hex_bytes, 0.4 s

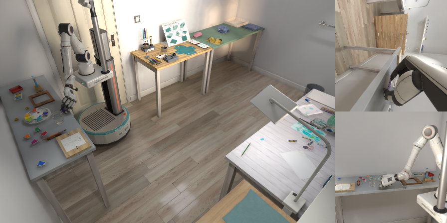R -883 1173 1442, -48 60 -64, 79 -3 -62, 21, tips 20 36 177, 22 95 178, 9 62 97, -14 57 87, -30 57 78. Base. Camera 1196, 0 64 77, 100 0 0

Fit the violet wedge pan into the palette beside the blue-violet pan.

7237DE7857967FD7ABF4D8008008008008008008028017B37F68177BF7F68147C9800800800
